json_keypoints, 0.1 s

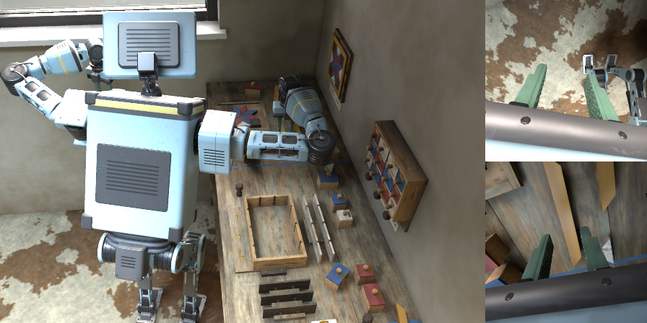R 360 -456 77, 0 1 -100, 20 -98 -1, 36. L 415 318 114, -1 -1 -100, -25 -97 1, 49. Base. Camera -1088 -492 1211, 73 10 -68, 16 -99 2
{"right": {"points": [359.9, -457.4, 197.1, 354.7, -428.9, 77.3, 365.9, -484.1, 76.9]}, "left": {"points": [416.0, 319.0, 233.8, 406.4, 284.7, 114.1, 423.7, 352.0, 113.6]}, "base": [0.0, 0.0, 0.000]}

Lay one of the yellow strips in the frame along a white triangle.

{"right": {"points": [360.0, -457.3, 180.1, 354.6, -428.9, 60.3, 366.0, -484.0, 59.9]}, "left": {"points": [416.2, 319.0, 233.7, 406.6, 284.8, 114.0, 423.9, 352.1, 113.5]}, "base": [0.1, 0.1, 0.000]}
